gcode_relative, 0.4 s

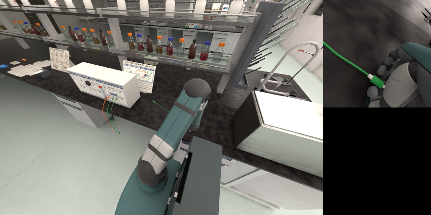R -59 -473 806, 8 -3 -100, -39 -92 0, 16, tips 17 25 107, 17 67 108, 6 44 68. Base. Head -66 46. Camera -27 99 1595, 29 -64 -72, -91 -41 0

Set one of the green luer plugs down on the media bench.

G91 G1 X0.0 Y0.0 Z0.0 A0.0 B0.0 C0.0 S2.2
M100 (thumb) 1.2 13.0 -3.3
M100 (index) 2.2 -10.4 -4.1
M100 (middle) 0.0 -0.1 0.3
